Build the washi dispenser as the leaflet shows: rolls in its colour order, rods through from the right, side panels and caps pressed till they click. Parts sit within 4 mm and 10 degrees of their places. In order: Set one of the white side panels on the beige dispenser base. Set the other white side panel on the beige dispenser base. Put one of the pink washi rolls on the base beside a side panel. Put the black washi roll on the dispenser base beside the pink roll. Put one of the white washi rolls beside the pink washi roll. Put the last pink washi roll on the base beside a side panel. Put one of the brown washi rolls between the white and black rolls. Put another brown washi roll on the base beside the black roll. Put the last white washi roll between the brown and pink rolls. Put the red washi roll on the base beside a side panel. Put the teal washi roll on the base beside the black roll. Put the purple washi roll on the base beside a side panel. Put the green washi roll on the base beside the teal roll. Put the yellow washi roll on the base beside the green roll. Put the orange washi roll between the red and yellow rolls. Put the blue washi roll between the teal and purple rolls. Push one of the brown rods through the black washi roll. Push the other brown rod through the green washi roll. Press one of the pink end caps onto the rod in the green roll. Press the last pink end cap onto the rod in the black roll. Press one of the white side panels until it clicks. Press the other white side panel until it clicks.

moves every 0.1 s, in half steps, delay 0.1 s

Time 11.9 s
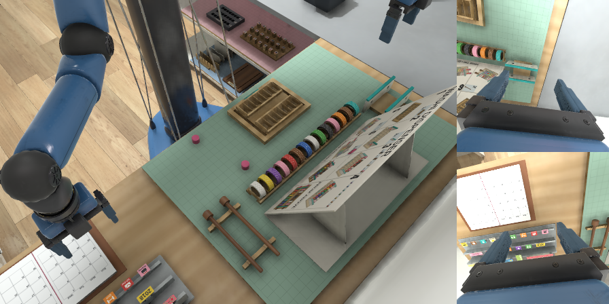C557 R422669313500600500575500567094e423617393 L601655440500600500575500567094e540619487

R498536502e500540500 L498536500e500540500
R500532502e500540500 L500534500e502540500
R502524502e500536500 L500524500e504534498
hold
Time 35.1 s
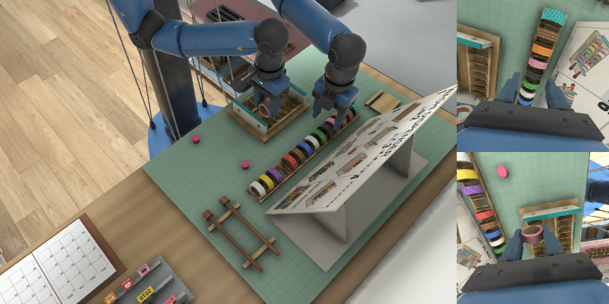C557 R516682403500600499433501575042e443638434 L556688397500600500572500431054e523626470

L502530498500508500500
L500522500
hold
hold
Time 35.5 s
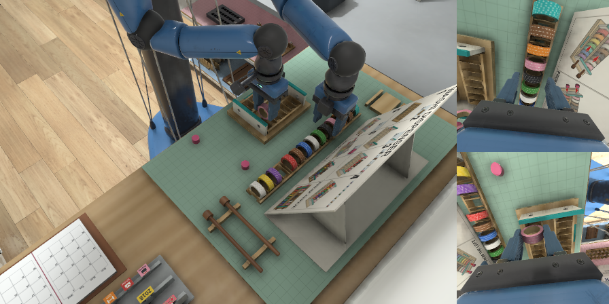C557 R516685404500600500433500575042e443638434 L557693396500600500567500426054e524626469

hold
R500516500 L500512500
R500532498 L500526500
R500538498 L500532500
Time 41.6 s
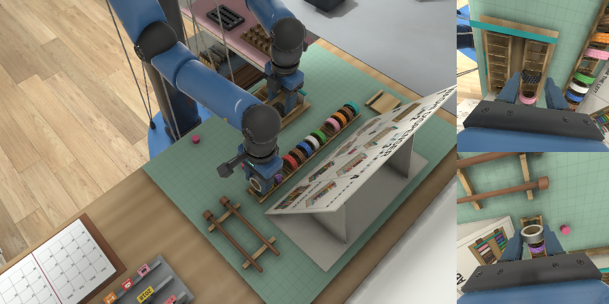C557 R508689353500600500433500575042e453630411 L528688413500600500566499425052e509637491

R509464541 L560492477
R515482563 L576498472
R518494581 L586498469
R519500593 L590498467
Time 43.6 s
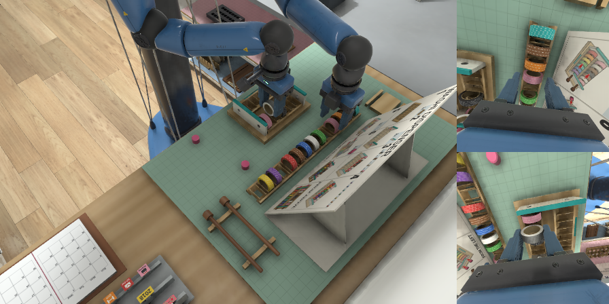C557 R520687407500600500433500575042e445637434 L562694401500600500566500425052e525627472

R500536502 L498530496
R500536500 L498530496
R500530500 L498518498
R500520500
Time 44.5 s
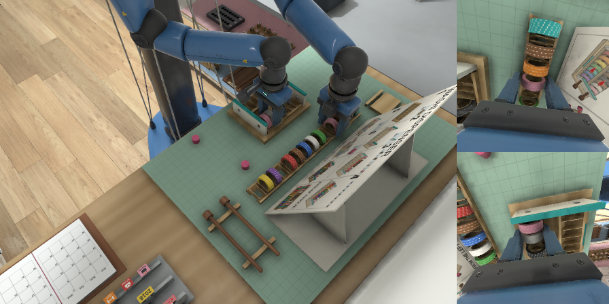C557 R520696407500600500433500575042e444638434 L562700401500600500566500425052e526626471

hold
L500498500
hold
hold
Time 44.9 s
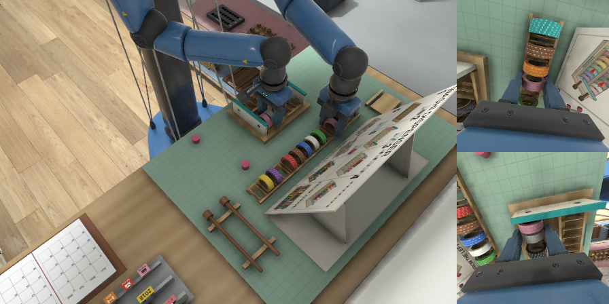C557 R520696407500600500433500575052e444638434 L562700401500600500567500426043e526626471

R500494500 L500494500
R500470500 L500468500
R502446498 L500440502
R505448490 L496428504
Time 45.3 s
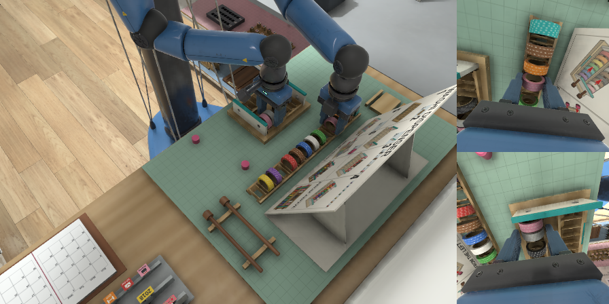C557 R520693407500600500433500575052e444638434 L562697400500600500567500426042e525627471

R512464475 L491432509
R526482448 L481446519
R538494423 L470464528
R543500410 L453484542
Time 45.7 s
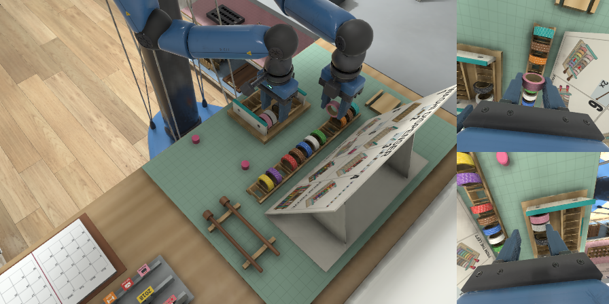C557 R523685401500600500433500575052e449636431 L560683403501600499567499426042e523629474

R545500406 L440494555
R538506421 L433498565
R528514442 L431500565
R517530465 L442504555
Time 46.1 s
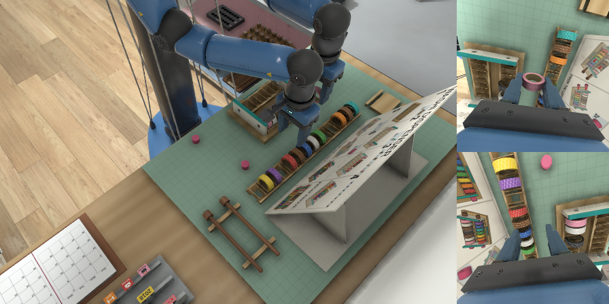C557 R532686382500600501433499575052e462629420 L548680414501600499567499426042e516635486

R509542481 L457510541
R504532494 L474522524
L489530511
L496522504
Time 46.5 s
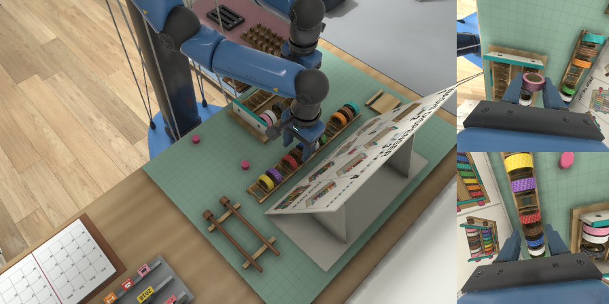C557 R535693377500600500433500575052e466625417 L538683423501600500567499426042e510639497

hold
hold
L500498500500502500500
hold
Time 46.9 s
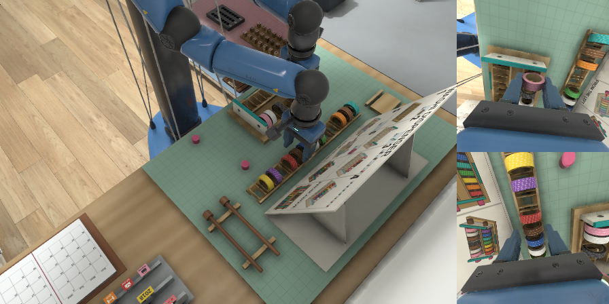C557 R535693376500600500433500575052e466626417 L538686423500600500567500426042e510639498

L500500500
R500502500 L500502500
R500514500 L498516500
R500526500 L498530500
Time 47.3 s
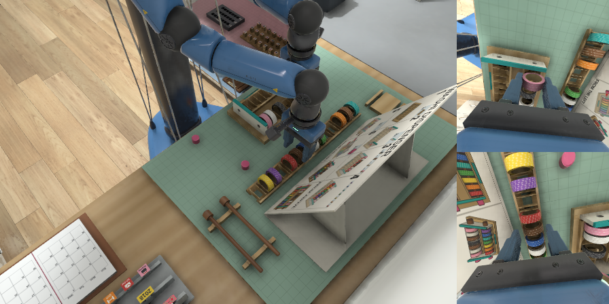C557 R535693377500600500433500575052e466626417 L538686423500600500566500425042e510639497

R500530500 L500538500
R500528498 L500536500
R500516500 L500530500
R500506500 L500522500
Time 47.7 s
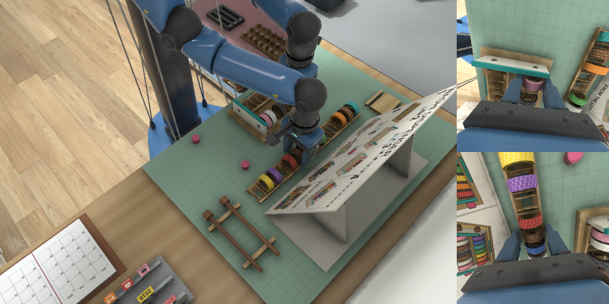C557 R535699376500600500433500575052e467625416 L537693423500600500566500425042e509639498

R500500500 L500510500
hold
hold
R500500500500500500487 L500500500500500500514
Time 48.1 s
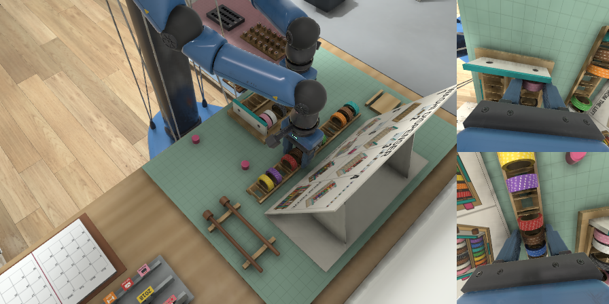C557 R535700376500600500433500575052e467625416 L537696423500600500566500425042e509639498

L500500500500500500510
hold
hold
hold
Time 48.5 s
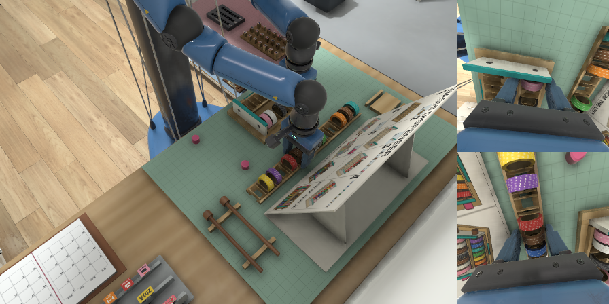C557 R535700376500600500433500575047e468624416 L537696423500600500566500425054e509639498

hold
R500494502 L500494500
R500466502500500500496 L500472500
R500438502 L500450500
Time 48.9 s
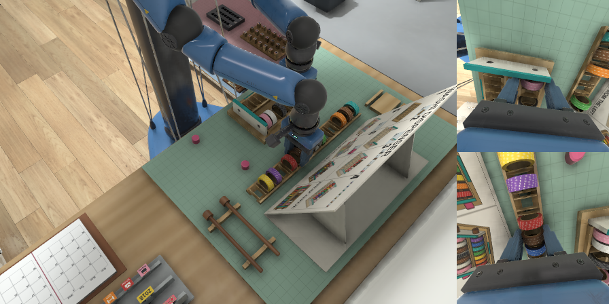C557 R535699376500600500433500575042e467625416 L538695423500600500566500425052e509639498

R496426504 L508450497
R495430512 L519462492
R490446527500500502500 L541480485
R485464543 L561492479
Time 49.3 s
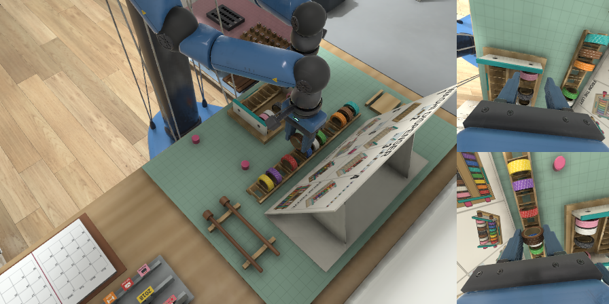C557 R534684378501600500434501575042e465627418 L541686422500600500566500425052e510638496

R477484566 L578498472
R470496583 L588498469
R467500591 L590498469
R467500593 L584500471
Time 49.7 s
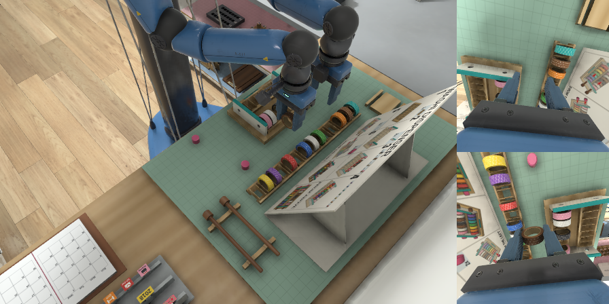C557 R528680396500600499433501575042e455633428 L561685415500600500566500425052e521634484

R472504578 L566508477
R478508558 L549518482
R487520535 L529532490
R493530517 L516542495
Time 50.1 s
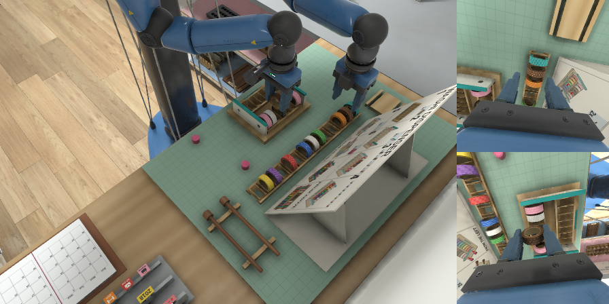C557 R523681409500600500433500575042e449636433 L572688411500600500566500425052e527630478

R498522506 L506528498
R500508502
L498500500
hold
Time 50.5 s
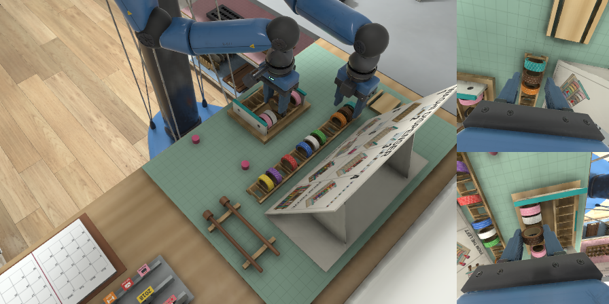C557 R523685410500600500434500575042e448637434 L573693411500600500566500425052e528629477

R498502500 L500502502
R500516500 L500512502
R500530500500500500514 L502526502
R500536500 L502530502
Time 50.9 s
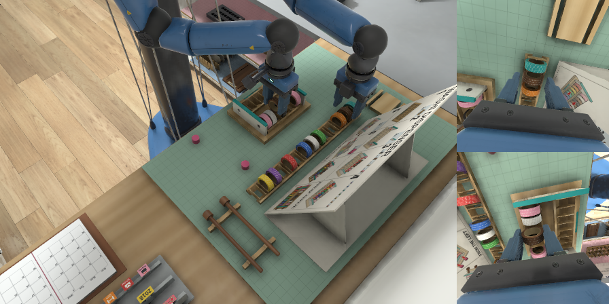C557 R523688410500600500434500575042e447637434 L573695411500600500566500425052e528629477

R498536500 L502528502500498500500
R500530500 L500518502
R500522500500500498496
L500498500
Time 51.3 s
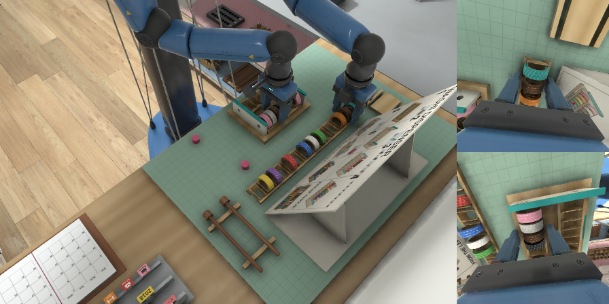C557 R523695410500600500433500575056e447637434 L573700411500600500567500426052e529628476

hold
hold
R500500500500500500504 L500500500500500500487
hold
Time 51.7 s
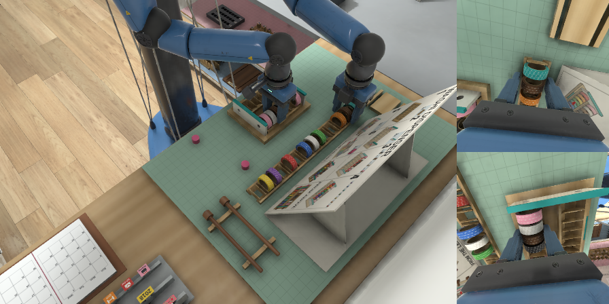C557 R523696410500600500433500575043e447637435 L573700411500600500567500426052e529628476

hold
hold
hold
hold
R500494502 L500494500500500500496
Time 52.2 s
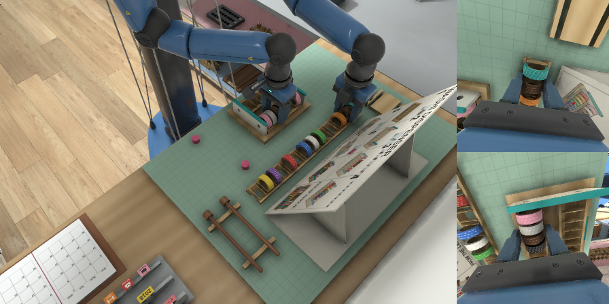C557 R523696410500600500433500575052e447637435 L573700411500600500567500426042e529628476

R500470502 L500468500
R498446498 L498440500
R491448489 L494428502
R480464477 L488430503
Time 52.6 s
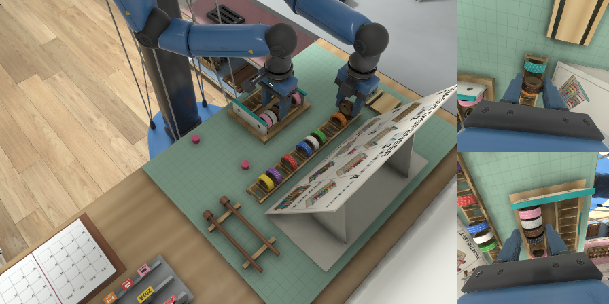C557 R523688410501600500433500575052e447637434 L573692411500600500567500426042e528629477

R461480457 L476446504
R445492436 L460464505
R436498423 L438480509
R432496419 L421492512
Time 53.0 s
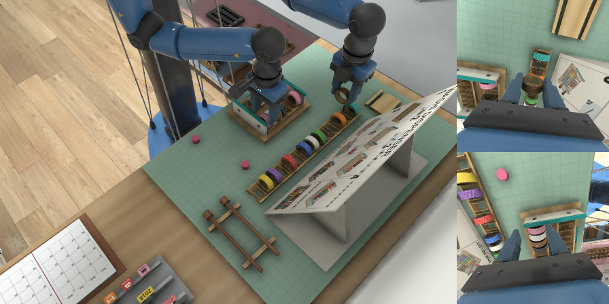C557 R513685399501600500433500575052e443638433 L567681412500600500567500426042e525631479

R430496419 L409498515
R430496419 L405500515
R430496419 L405500515
R431496417 L411502513
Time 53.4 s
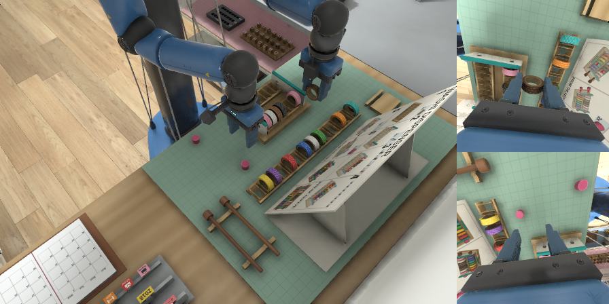C557 R498684380501600501433500575052e437639431 L547680415501600500567499426042e516635487

R431496415 L427504512
R434496419 L444510508
R445498432 L468520504
R458500449 L486528501
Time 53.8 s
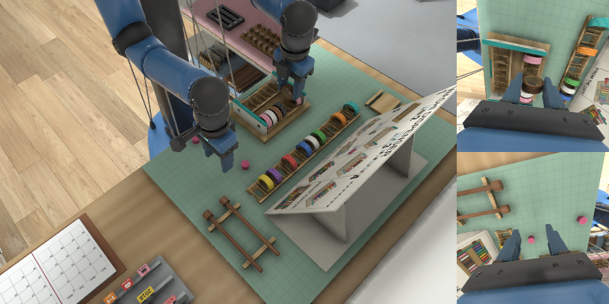C557 R483683363501600501433500575052e436638426 L532682418501600500567500426042e510638493

R478500474 L496520500
R493498490
R500498498 L500500502
hold
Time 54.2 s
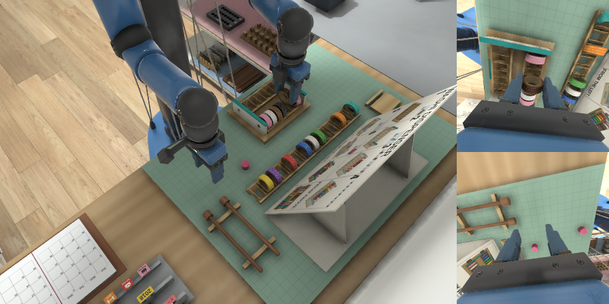C557 R479683358500600500433500575052e435638423 L531685418500600500567500426042e509638494

L500502500
L500516500
L500530500
L500538502500502500500
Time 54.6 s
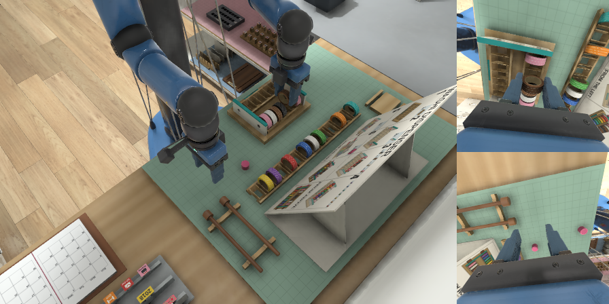C557 R479683358500600500433500575052e435638423 L531688418500600500567500426042e509638494

L500536500
L500530500
L500522500500500500515
L500512502500500500510
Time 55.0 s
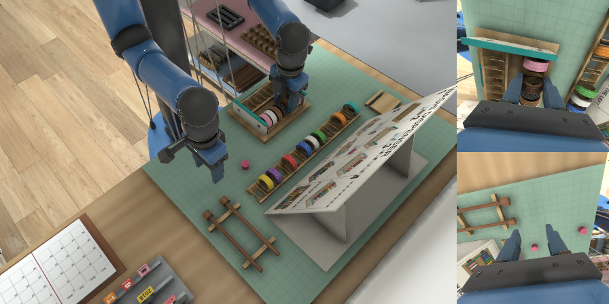C557 R479683358500600500433500575052e435638423 L531695418500600500566500425042e509638494

L500502500
hold
L500494500
L500468500
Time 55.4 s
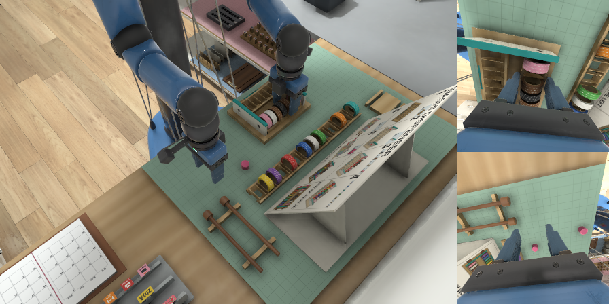C557 R479683358500600500433500575052e435638423 L531696418500600500566500425052e509638494

L502446498
L507450487
L512464473
L524482446
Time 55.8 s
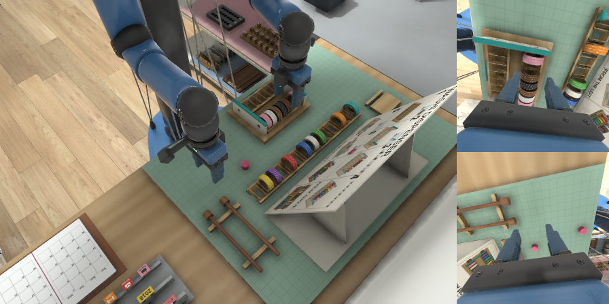C557 R479683358500600500433500575052e435638423 L532687416500600500566500425052e510638493

L536494423
L543498408
L545500406
L538506421
